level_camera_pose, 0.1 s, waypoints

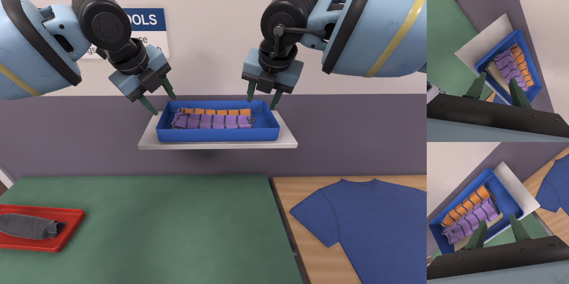R 123 196 456, 2 88 47, 91 18 -38, 49. L -129 196 447, 21 86 46, 69 -46 55, 51. Base. Head 0 36. Camera 633, 0 58 81, 100 0 0
R531549364502588547591518462049 L468549362521586546569454555051 B500500500 E500500

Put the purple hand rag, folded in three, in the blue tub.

R534549355501589546592517464058 L465549353518588544579460547058 E500498
